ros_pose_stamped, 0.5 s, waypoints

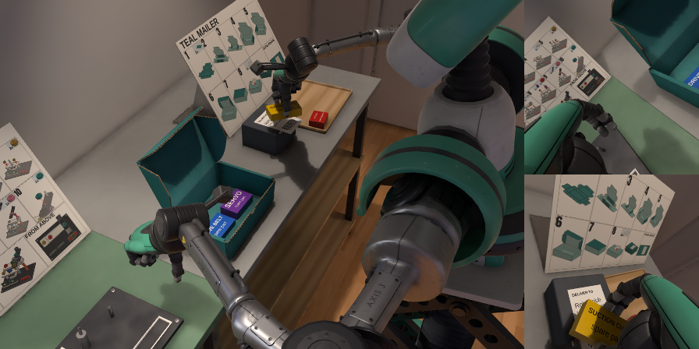R 512 -266 885, 0 0 -100, 65 -76 1, 39, tips 14 18 124, 24 71 126, 7 73 125, -10 42 56, -22 42 51. L 475 315 885, -1 -1 -100, -97 26 0, 56, tips 15 -12 125, 23 -83 125, 6 -82 125, -9 -40 65, -22 -39 59. Base. Camera 12 793 1635, 36 -68 -64, -89 -46 -1
right_pose: {position: {x: 0.5117, y: -0.2660, z: 0.8855}, orientation: {x: 0.938, y: 0.348, z: 0.001, w: 0.003}}
right_gripper: {position: 0.0391}
right_thumb: {thumb_x: 0.0145, thumb_y: 0.0178, thumb_z: 0.1242}
right_index: {index_x: 0.0241, index_y: 0.0712, index_z: 0.1257}
right_middle: {middle_x: 0.0067, middle_y: 0.0726, middle_z: 0.1253}
right_ring: {ring_x: -0.0103, ring_y: 0.0420, ring_z: 0.0563}
right_little: {little_x: -0.0219, little_y: 0.0416, little_z: 0.0511}
left_pose: {position: {x: 0.4746, y: 0.3154, z: 0.8848}, orientation: {x: 0.610, y: -0.792, z: 0.002, w: 0.005}}
left_gripper: {position: 0.0561}
left_thumb: {thumb_x: 0.0148, thumb_y: -0.0115, thumb_z: 0.1246}
left_index: {index_x: 0.0233, index_y: -0.0827, index_z: 0.1249}
left_middle: {middle_x: 0.0059, middle_y: -0.0825, middle_z: 0.1251}
left_ring: {ring_x: -0.0095, ring_y: -0.0400, ring_z: 0.0654}
left_little: {little_x: -0.0215, little_y: -0.0392, little_z: 0.0592}
base: {forward: 0.0000, left: 0.0000, turn_left: 0.000}

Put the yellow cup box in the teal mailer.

right_pose: {position: {x: 0.4991, y: -0.2332, z: 0.8879}, orientation: {x: 0.896, y: 0.443, z: -0.002, w: 0.003}}
right_gripper: {position: 0.0242}
right_thumb: {thumb_x: 0.0165, thumb_y: 0.0398, thumb_z: 0.1192}
right_index: {index_x: 0.0228, index_y: 0.0607, index_z: 0.1233}
right_middle: {middle_x: 0.0059, middle_y: 0.0618, middle_z: 0.1221}
right_ring: {ring_x: -0.0105, ring_y: 0.0422, ring_z: 0.0562}
right_little: {little_x: -0.0214, little_y: 0.0411, little_z: 0.0513}
left_pose: {position: {x: 0.4748, y: 0.3152, z: 0.8848}, orientation: {x: 0.610, y: -0.792, z: 0.002, w: 0.005}}
left_thumb: {thumb_x: 0.0149, thumb_y: -0.0116, thumb_z: 0.1247}
left_index: {index_x: 0.0232, index_y: -0.0832, index_z: 0.1255}
left_ring: {ring_x: -0.0095, ring_y: -0.0400, ring_z: 0.0655}
left_little: {little_x: -0.0212, little_y: -0.0392, little_z: 0.0598}
